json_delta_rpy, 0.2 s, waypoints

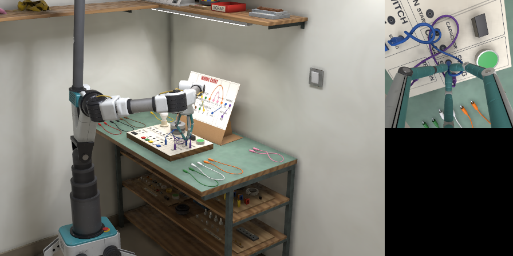R 562 -139 902, 0 0 -100, 77 -64 0, 4, tips 0 -9 200, 7 4 200, -8 4 200. Base. Camera -656 -2544 1935, 44 83 -34, 89 -46 0

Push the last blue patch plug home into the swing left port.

{"arm": {"position": {"x": 0.0, "y": -0.1, "z": -0.3}, "grip": 0.00, "thumb": {"thumb_x": 0.0, "thumb_y": 2.7, "thumb_z": -0.3}, "index": {"index_x": -4.1, "index_y": -2.5, "index_z": -0.3}, "middle": {"middle_x": 4.1, "middle_y": -1.7, "middle_z": -0.3}}, "base": {"forward": 0.0, "left": -0.2, "turn_left": 0.0}}
